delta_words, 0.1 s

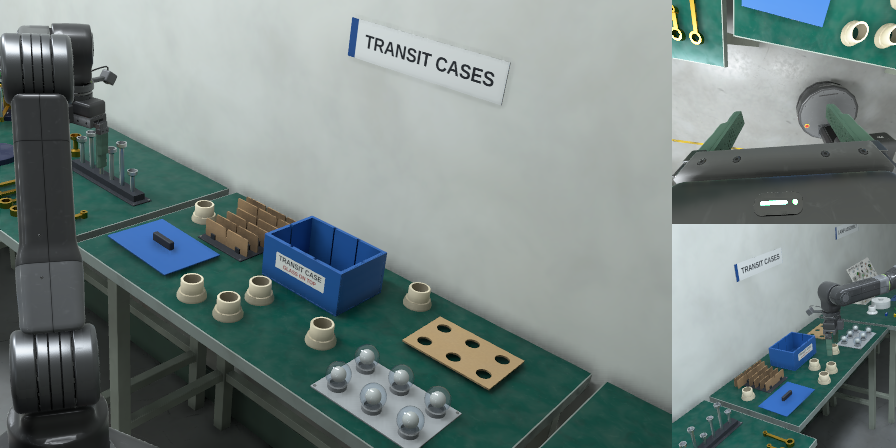R -456 622 1473, 0 100 0, 90 0 -44, 110. Base. Camera 1729, 5 44 90, 99 -11 0

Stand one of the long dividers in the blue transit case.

R away 1 B548532499
